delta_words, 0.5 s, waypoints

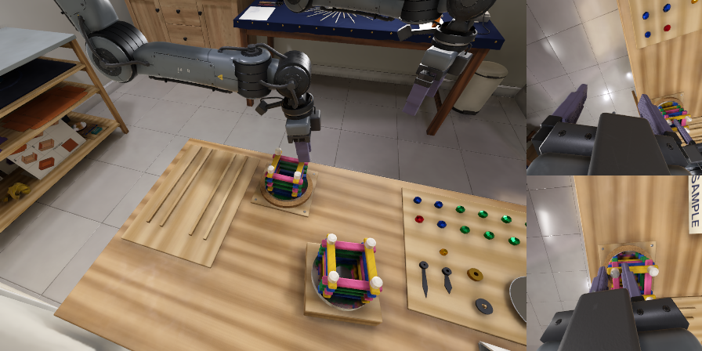R 91 439 449, 20 98 -5, -20 -1 -98, 28. L 364 336 515, 0 100 0, -71 0 -70, 94. Base. Camera 556, -3 76 65, 100 3 0

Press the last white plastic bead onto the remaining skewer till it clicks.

R left 24 up 41 away 77 tipaway 2 tipleft 8 L right 0 B500500500
